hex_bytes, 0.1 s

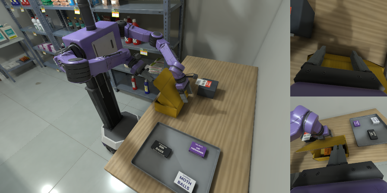R -16 509 706, 71 56 -43, -51 0 -86, 4. L 212 664 689, 35 92 -20, -51 0 -86, 80. Base. Camera 739, -7 68 73, 99 10 0

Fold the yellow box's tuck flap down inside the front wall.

81C760802800800800FE580080080080080080025E800800800
